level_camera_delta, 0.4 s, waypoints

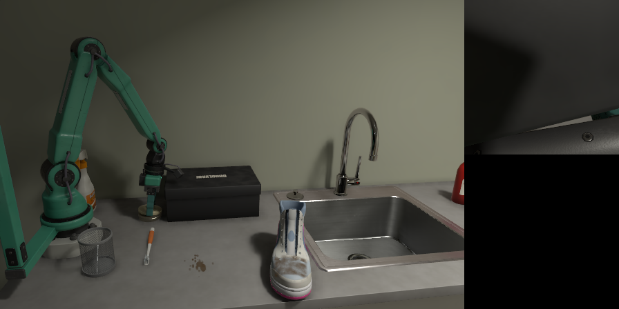R -275 506 1017, -13 99 -11, 14 -9 -99, 77. Camera 542, 0 30 95, 100 0 0

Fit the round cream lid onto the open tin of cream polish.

R497504498509500489490
